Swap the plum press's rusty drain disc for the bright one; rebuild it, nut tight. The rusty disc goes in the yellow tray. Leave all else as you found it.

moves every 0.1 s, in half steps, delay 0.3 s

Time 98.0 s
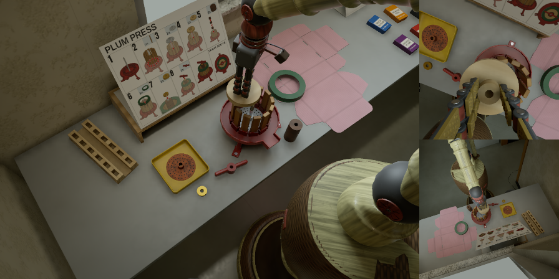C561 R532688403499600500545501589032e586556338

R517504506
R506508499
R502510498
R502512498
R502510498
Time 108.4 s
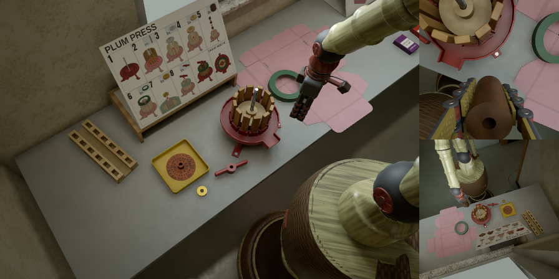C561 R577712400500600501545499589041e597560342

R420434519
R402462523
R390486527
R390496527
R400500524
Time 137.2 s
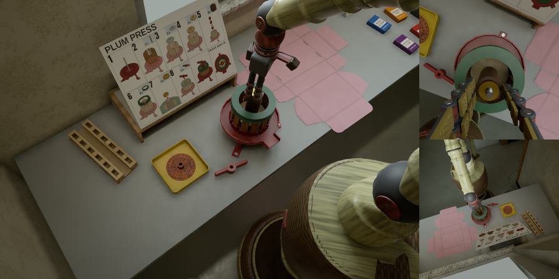C561 R540701407500600500545500589046e584561344

R494430481500494500507
R485448459500486500500
R476478432500476500500
R468498411500468500500
R462514400498462500500
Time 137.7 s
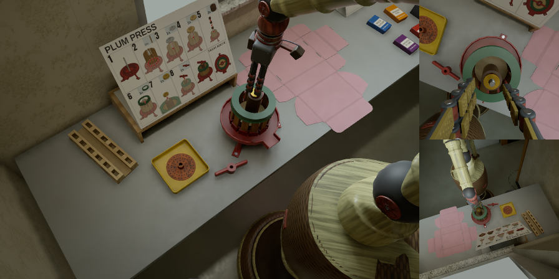C561 R539688404500600500542500591046e588557337

R464530397498460500500
R467550407498458500500
R473572421498458500500
R479588438498460502500
R487600453498460502500
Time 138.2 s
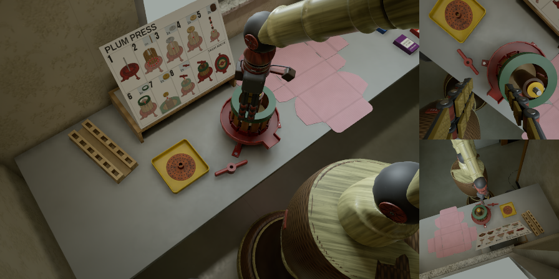C561 R529693379501600501509499600053e588555327

R490606465498460502500
R493610473498460502500
R496608480498462502500
R500602486498466502500
R501582490500472502500
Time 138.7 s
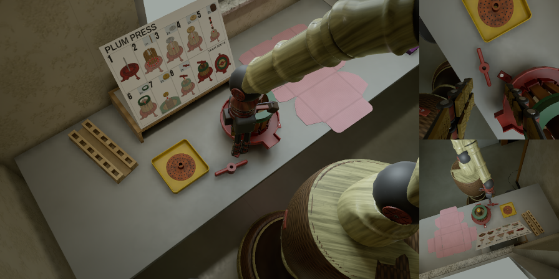C561 R524719367501600500473500596053e573564334

R501556494500480502500
R502530496500488502500
hold
hold
R502498500
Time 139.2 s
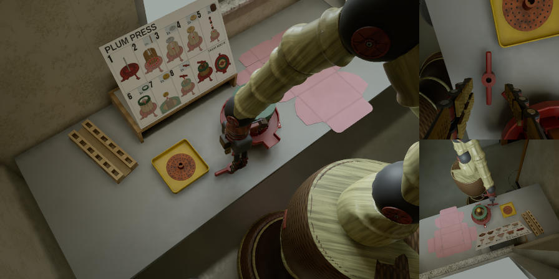C561 R524738365500600500452501588053e561574341

hold
hold
R500508500500502500500
R502520500500506500500
R502540498500508500500
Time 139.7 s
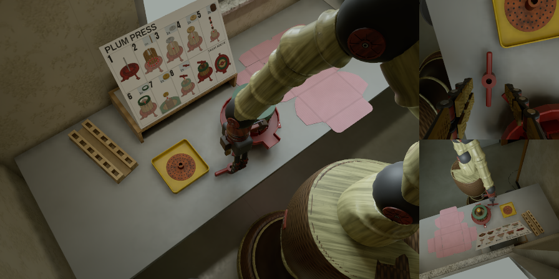C561 R524739365500600500452500588053e561575341

R502554500502508502467
R504558498
R502548498
R502534498500502500500
R502522500
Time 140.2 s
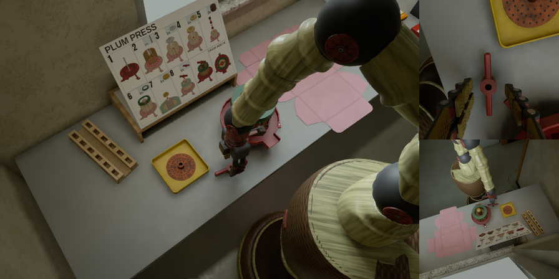C561 R524750365500600500457500590053e554583345

R504510500
hold
hold
hold
hold
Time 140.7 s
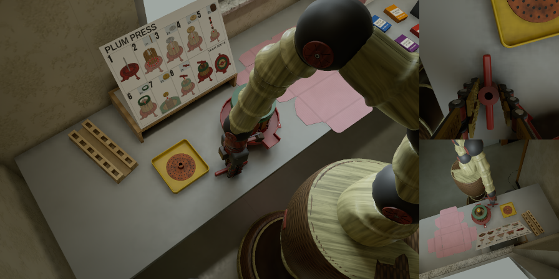C561 R524756365500600500458500591030e551587348

R502496500
R502488500
R500478500
R500458500
R502444498
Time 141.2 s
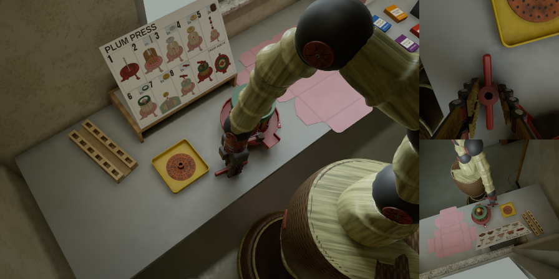C561 R524756365500600500458500591029e551587348

R500432498
R502434498
R500448500
R502468500
R500484500
